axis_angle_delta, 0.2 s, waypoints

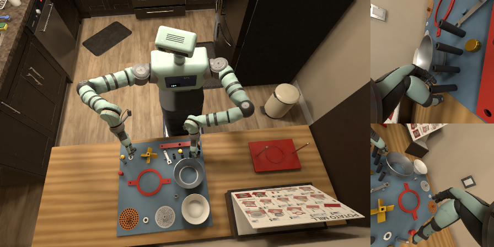R 508 -291 285, 3 -14 -99, 91 42 -4, 81, tips 13 -10 103, 18 89 104, 3 90 105. L 507 68 77, 16 42 -89, -93 37 0, 30, tips 13 -18 104, 18 -60 106, 4 -61 105. Base. Camera 847 -25 1207, -43 3 -90, 8 100 -1

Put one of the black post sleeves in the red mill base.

right position: 0.0 0.0 0.0
left position: 0.0 0.0 0.0; gripper: 2.0; thumb: 0.0 -0.5 0.0; index: 0.0 0.5 0.0; middle: 0.0 0.5 0.0
base: 0.0 0.0 0.0
